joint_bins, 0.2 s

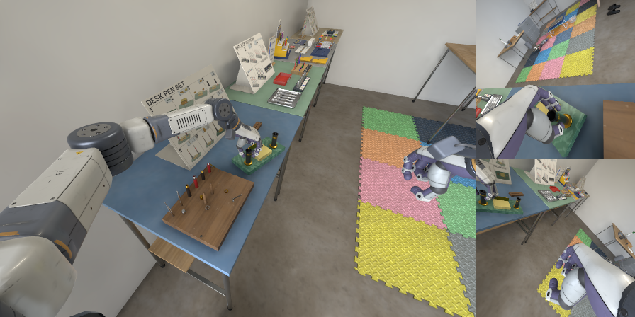R joints 135 76 -125 130 74 -68 56, 470 -299 1012, 0 1 -100, 100 1 0, 11, tips 18 28 107, 18 66 108, 6 43 74, -10 40 66, -21 39 59. L joints 80 27 -87 64 103 -53 -36, 675 91 853, 0 1 -100, -42 91 1, 23, tips 14 -28 123, 23 -65 124, 5 -67 125, -10 -43 56, -22 -42 51. Torso joints 637. Head 12 44. Camera 130 18 1352, 71 15 -69, 21 -98 0

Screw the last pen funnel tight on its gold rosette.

128 127 128 128 128 128 129 31 128 128 128 128 128 128 128 128 128 128 128 128 128 128 128 142 136 100 157 87 156 228 70 129 129 128 129 126 129 129 127 128 128 129 130 128 129 130 128 128 128
